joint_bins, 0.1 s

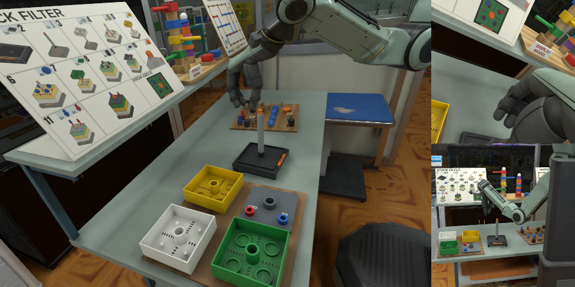R joints -45 29 91 -33 -100 53, 586 365 258, 0 0 -100, 94 -33 0, 27, tips 20 33 148, 31 79 150, 8 79 150, -13 48 80. Torso joints 835. Base. Camera 316 914 494, 50 -70 -50, -85 -52 -12

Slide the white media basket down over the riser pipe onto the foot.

127 128 128 127 130 127 60 128 128 128 128 128 128 128 128 128 128 128 128 128 128 128 128
